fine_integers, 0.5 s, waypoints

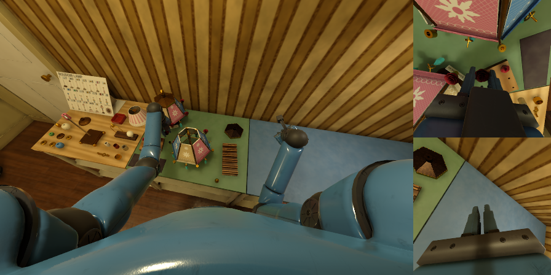R 489 -432 275, 60 -32 -74, 29 -77 57, 13. L 630 227 137, 3 -2 -100, -70 71 -4, 31. Base. Camera 99 -4 884, 54 -3 -84, -6 -100 0
48890,-43157,27515,24641,6304,7343,1287,62954,22658,13697,-11817,28888,-534,3120,0,0,0

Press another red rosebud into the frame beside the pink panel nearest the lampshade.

48893,-43154,27515,24643,6307,7348,1287,65732,12527,16730,-7333,30409,-399,2217,-1,5,-2
